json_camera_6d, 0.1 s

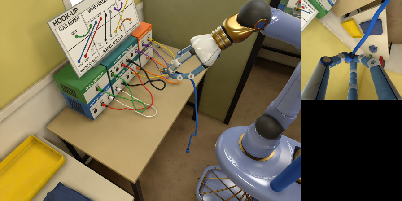R 66 -87 640, -74 47 48, 6 76 -64, 9, tips 0 -19 149, 6 7 146, -4 8 146. Base. Camera 1911, -4 -64 -76
{"arm": {"position": [0.066, -0.087, 0.640], "rotation": [0.670, 0.444, 0.595, 0.064, 0.764, -0.642], "gripper": 0.009, "thumb": [0.000, -0.019, 0.149], "index": [0.006, 0.007, 0.146], "middle": [-0.004, 0.008, 0.146]}, "base": [0.000, 0.000, 0.000]}

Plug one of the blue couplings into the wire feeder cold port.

{"arm": {"position": [0.065, -0.087, 0.640], "rotation": [0.672, 0.443, 0.593, 0.064, 0.764, -0.642], "gripper": 0.042, "thumb": [0.000, 0.019, 0.126], "index": [-0.027, -0.022, 0.105], "middle": [0.028, -0.017, 0.110]}, "base": [0.018, -0.001, 0.000]}
